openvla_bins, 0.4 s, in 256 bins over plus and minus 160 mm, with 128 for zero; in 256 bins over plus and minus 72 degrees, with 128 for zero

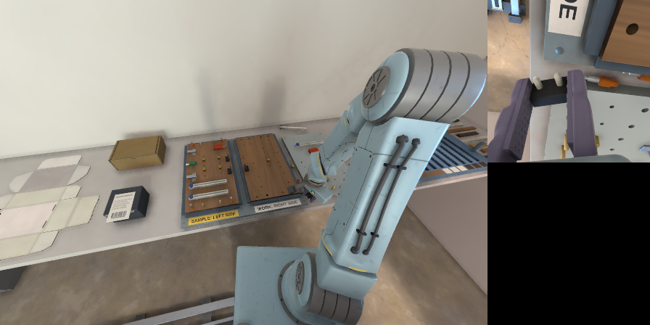R 259 128 696, 0 65 76, -54 -64 54, 28. Base. Head 2 49. Camera 656, 0 -65 -76

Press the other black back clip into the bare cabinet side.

77 109 133 128 92 85 0 128 128 128 128 128
